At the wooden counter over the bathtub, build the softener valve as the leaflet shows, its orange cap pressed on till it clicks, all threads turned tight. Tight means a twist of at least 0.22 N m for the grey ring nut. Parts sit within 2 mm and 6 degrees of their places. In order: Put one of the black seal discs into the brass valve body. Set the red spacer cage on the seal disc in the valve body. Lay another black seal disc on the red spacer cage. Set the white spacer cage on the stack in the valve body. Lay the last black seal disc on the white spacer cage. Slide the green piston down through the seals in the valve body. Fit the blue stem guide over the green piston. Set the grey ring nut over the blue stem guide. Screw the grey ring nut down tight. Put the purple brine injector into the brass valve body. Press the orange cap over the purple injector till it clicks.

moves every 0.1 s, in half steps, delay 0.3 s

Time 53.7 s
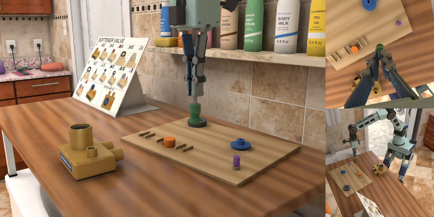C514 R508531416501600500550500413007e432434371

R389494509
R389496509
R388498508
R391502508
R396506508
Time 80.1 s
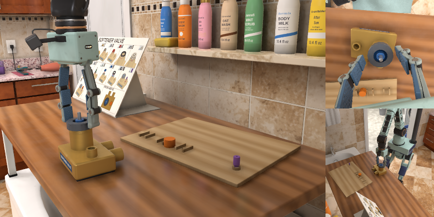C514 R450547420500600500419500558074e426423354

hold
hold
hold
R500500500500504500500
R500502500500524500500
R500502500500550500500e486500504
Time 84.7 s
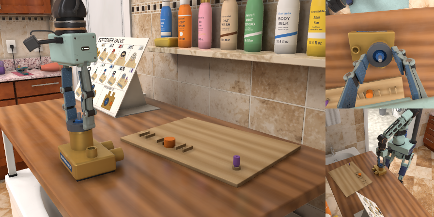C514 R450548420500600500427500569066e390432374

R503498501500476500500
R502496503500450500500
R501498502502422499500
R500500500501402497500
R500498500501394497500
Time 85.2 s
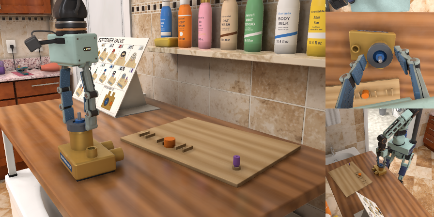C514 R450548420500600500416500554070e392431373

R498498501500392500500
R500500500500392500500
R500500500500392500500
R500500500502392499500
R500500500501394497500
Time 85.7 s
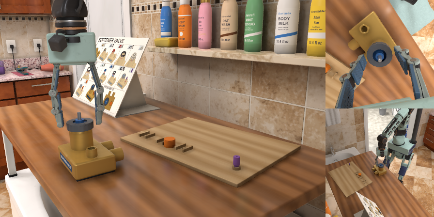C514 R450548420500600500408500461070e401427367

R499498498501392497500
R497500499499390498500
R500500500500392500500
R500500500500392500500
R502500499500392500500
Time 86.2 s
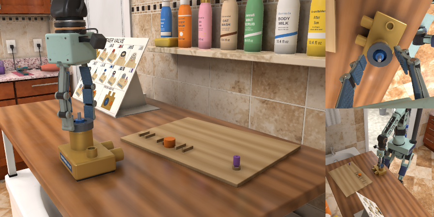C514 R450548420500600500485500401070e407424363

R499500498499392498500
R500500500501392497500
R500500500500394500500e510498494
R502500499500392500500
R500500500499392498500
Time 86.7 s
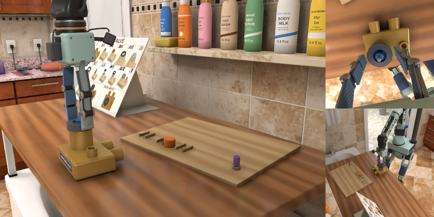C514 R450548420500600500582500443070e413423360

R502500499499392498500
R500500500499392498500
R500500500500392500500
R500498500500392500500
R503498501501392497500
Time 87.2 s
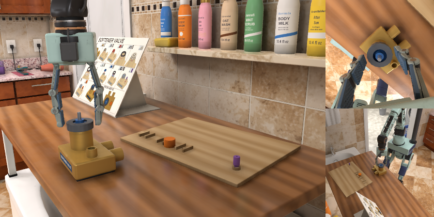C514 R450548420500600500595500530070e416423359

R501500502501392497500
R500500500500392500500
R500500500500392500500
R500500500499392498500
R500500500499394498500
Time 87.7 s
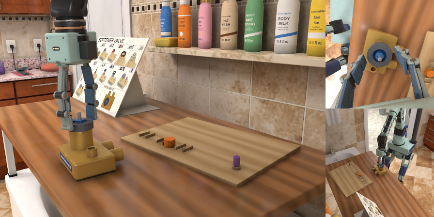C514 R450547420500600500515500599070e420423357

R500502500499392498500
R500502500500396500500
R498500501500414500500
R500498500500438500500
R500500500500468500500
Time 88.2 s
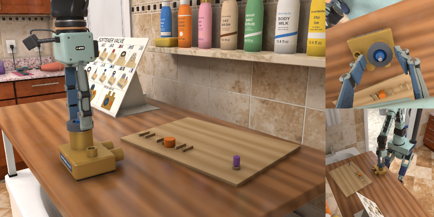C514 R450548420500600500432500573070e425423355

hold
R500500500500498500500
R500500500
hold
R500500500500502500481
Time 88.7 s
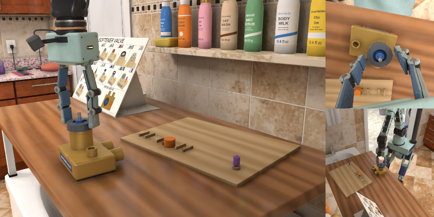C514 R450548420500600500413500549070e426423354

hold
R500500500500504500500
R500500500500524500500e489498505
R500500500500552500500
R500500500500580500500
R500500500501598502504
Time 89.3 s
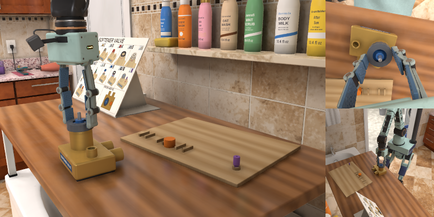C514 R450548420500600500415500553058e425423355

R500500500501606502500
R500500500501608502500
R500500500501610502500
R500500500503608501500
R500500500503610501500
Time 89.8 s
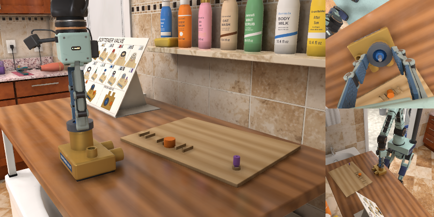C514 R450548420500600500481500598058e421423356

R500500500501610502500
R500500500500610500500
R500500500500608500500
R500500500501608502500e479502509
R500500500501610502500
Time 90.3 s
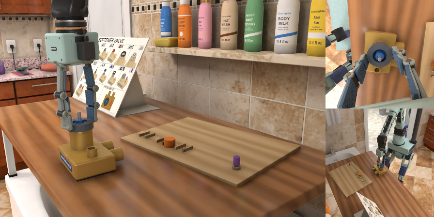C514 R450548420500600500574500567058e418423358

R498500501501610502500
R500500500499608503500
R500500500499608503500
R500500500501608502500
R500502500501608502500
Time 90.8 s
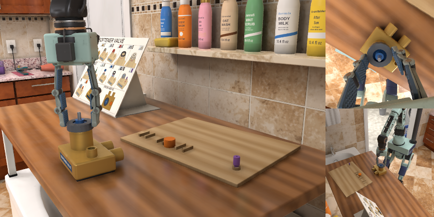C514 R450548420501600500596499472058e413423360

R501502502501608502500
R501502502501610502500
R500502500503608501500e476504511
R500502500503608501500
R501502502501610502500
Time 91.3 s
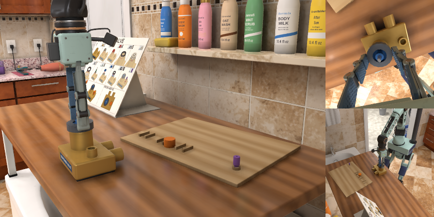C514 R450548420500600499527499404058e409424363

R501502502501608502500
R500502500500608500500
R500502500500608500500
R500502500500608500500
R500502500498610501500e465516523
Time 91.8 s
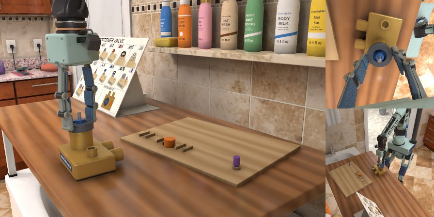C514 R450548420500600500425500434058e403426366

R500502500499608503500
R500502500499608503500
R500502500499606503500
R500502500498586501500
R500502500500562500500e467522523
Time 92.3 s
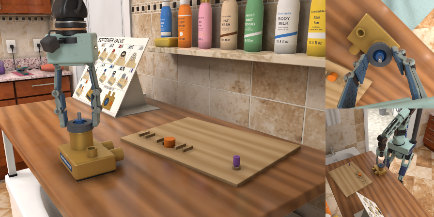C514 R450548420500600501402500519058e394430371

R500502500500534500500
hold
hold
R500502500500500500512
hold
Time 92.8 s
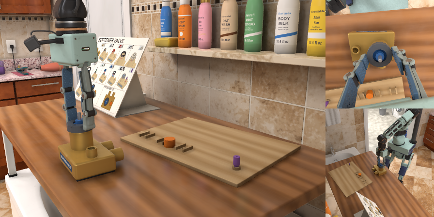C514 R450548420500600500430500571058e388433375

hold
R500500500
R500500500500496500500
R500500500500474500500
R500500500500448500500
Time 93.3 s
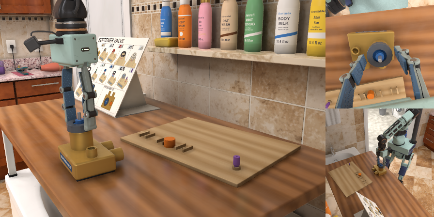C514 R450548420500600500430500571070e388433375

R500500500500422500500
R500500500500402500500
R500500500501394497500
R501498502501392497500
R498498501500392500500
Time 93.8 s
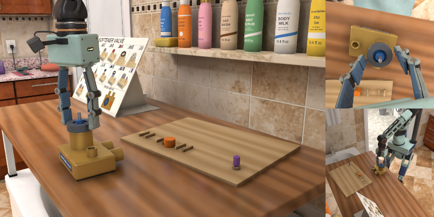C514 R450548420500600500403500523070e394430372

R498500501500392500500
R499500498502392499500
R499498498502392499500
R500500500499392498500
R500500500499392498500
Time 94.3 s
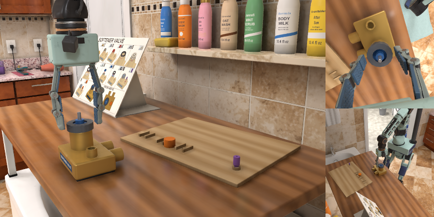C514 R450548420500600500422500437070e402426366

R500500500499392498500
R501498497500392500500
R500500500500392500500
R500500500500392500500
R500500500499392498500e512498492
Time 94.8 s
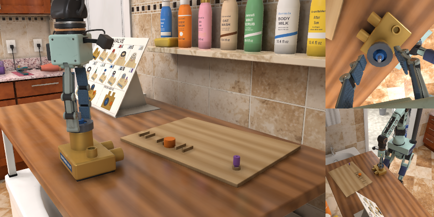C514 R450548420500600500513500401070e409424363

R502500499501392497500
R500500500500392500500
R502500499500392500500
R500500500499392498500
R499500498499392498500
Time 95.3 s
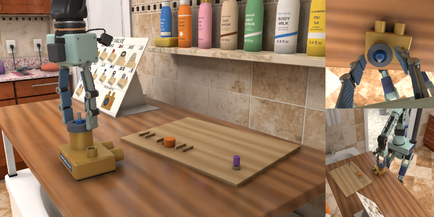C514 R450548420500600500591500459070e413424360

R500500500499392498500
R503500501500392500500
R503500501500394500500
R500500500500392500500
R500500500501392497500
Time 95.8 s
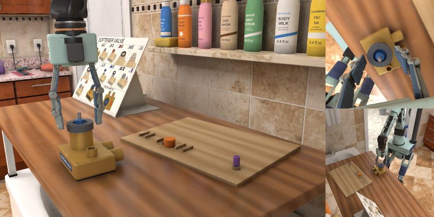C514 R450548420500600500583500555070e418423358

R500500500501392497500
R500500500499392498500
R501500502499392498500e509500499
R499500503500392500500
R498500501500396500500
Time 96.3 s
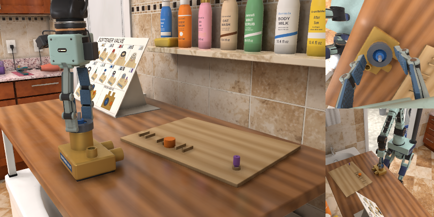C514 R450548420500600500497500600070e422423356

R500500500499414498500
R500500500499438498500
R500500500500466500500
hold
hold
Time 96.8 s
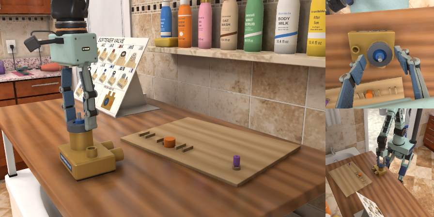C514 R450548420500600500420500560070e425423355

R500500500500500500500
R500500500
R500500500500500500478
hold
R500500500500504500500
R500500500500524500500
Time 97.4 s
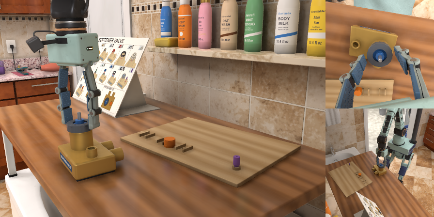C514 R450548420500600500414500551070e425423355

R500500500500550500500
R500500500500576500500
R500500500501596502500
R500500500501606502500
R500500500501606502500
